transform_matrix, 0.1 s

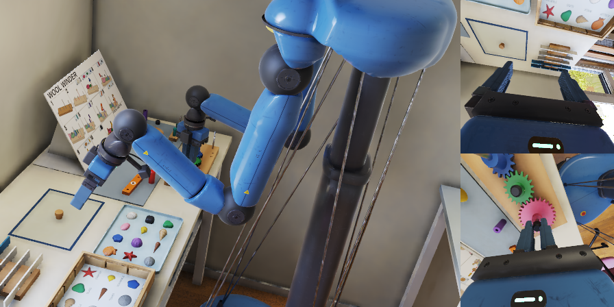R 348 -232 84, 0 0 -100, -94 34 0, 17. L 482 285 248, 43 0 -90, 0 100 0, 94. Base. Camera 31 1371 1071, 10 -86 -50, -97 -20 15
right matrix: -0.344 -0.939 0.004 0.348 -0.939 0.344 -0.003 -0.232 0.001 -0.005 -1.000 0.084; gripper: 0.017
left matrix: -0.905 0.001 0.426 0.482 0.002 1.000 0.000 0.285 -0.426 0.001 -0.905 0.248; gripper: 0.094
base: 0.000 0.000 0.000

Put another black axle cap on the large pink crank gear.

right matrix: -0.344 -0.939 0.004 0.348 -0.939 0.344 -0.003 -0.232 0.001 -0.005 -1.000 0.078; gripper: 0.000
